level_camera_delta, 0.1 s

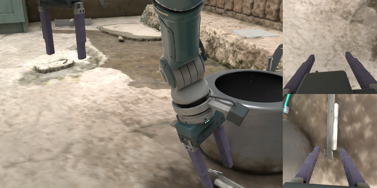R 139 365 479, 34 94 8, -72 31 -62, 52. L -174 182 681, 0 100 0, 89 0 -46, 80. Camera 402, 0 39 92, 100 1 0

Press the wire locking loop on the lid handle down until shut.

R490473497500500500500 L500500499
